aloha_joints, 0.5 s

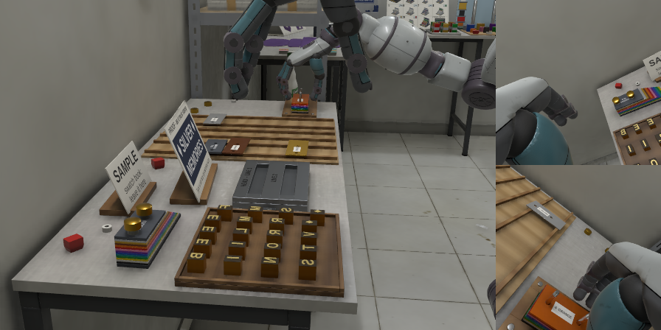R joints 27 45 16 113 46 -78 2, 633 -522 57, 4 -4 -100, 100 6 4, 55, tips 21 20 154, 29 95 155, 6 95 155. L joints 61 95 -24 127 72 -70 50, 580 468 291, 0 0 -100, -98 -20 0, 119, tips 22 14 152, 30 -130 154, 6 -130 154. Torso joints 442. Base. Camera 545 1114 415, 14 -93 -34, -99 -15 0
[1.058, 1.661, -0.413, 2.215, 1.262, -1.228, 0.871, 1.00, 0.022, 0.014, 0.152, 0.030, -0.130, 0.154, 0.006, -0.130, 0.154, 0.472, 0.793, 0.280, 1.971, 0.810, -1.364, 0.032, 0.46, 0.021, 0.020, 0.154, 0.029, 0.095, 0.155, 0.006, 0.095, 0.155, 0.442, 0.000, 0.000, 0.000]

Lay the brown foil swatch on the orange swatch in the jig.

[1.059, 1.659, -0.411, 2.214, 1.263, -1.230, 0.869, 1.00, 0.022, 0.014, 0.152, 0.030, -0.130, 0.154, 0.006, -0.130, 0.154, 0.634, 0.820, 0.173, 2.038, 0.797, -1.496, 0.157, 0.45, 0.021, 0.020, 0.154, 0.029, 0.094, 0.155, 0.006, 0.095, 0.154, 0.441, 0.000, 0.000, 0.000]
